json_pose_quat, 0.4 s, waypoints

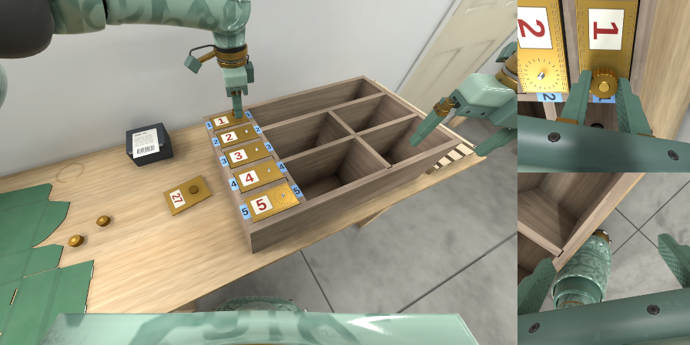R 426 -373 237, 0 1 -100, -21 -98 -1, 110. L 599 57 192, 0 0 -100, 98 20 0, 27. Base. Head 0 54. Camera 171 -1 499, 58 0 -81, 0 -100 0
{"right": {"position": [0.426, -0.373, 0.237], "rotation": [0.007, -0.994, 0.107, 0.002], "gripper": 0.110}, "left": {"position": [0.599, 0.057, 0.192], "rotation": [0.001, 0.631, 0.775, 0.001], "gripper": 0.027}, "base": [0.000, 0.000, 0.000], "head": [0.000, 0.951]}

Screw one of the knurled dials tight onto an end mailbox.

{"right": {"position": [0.427, -0.373, 0.237]}, "left": {"position": [0.599, 0.057, 0.186], "rotation": [0.002, 0.737, 0.676, 0.000], "gripper": 0.017}}
